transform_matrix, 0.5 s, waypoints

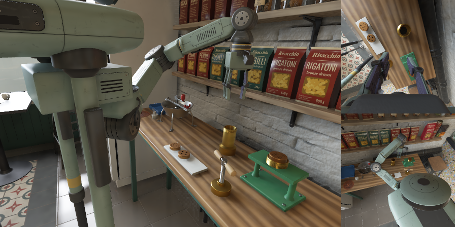R 612 -161 287, 0 0 -100, 79 -61 0, 46. Base. Camera -16 -515 451, 63 70 -34, 75 -66 2
matrix: 0.613 0.790 0.004 0.612 0.790 -0.613 0.000 -0.161 0.002 0.003 -1.000 0.287; gripper: 0.046
base: 0.000 0.000 0.000

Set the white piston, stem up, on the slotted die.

matrix: 0.649 0.760 -0.003 0.635 0.760 -0.649 0.008 0.038 0.004 -0.008 -1.000 0.296
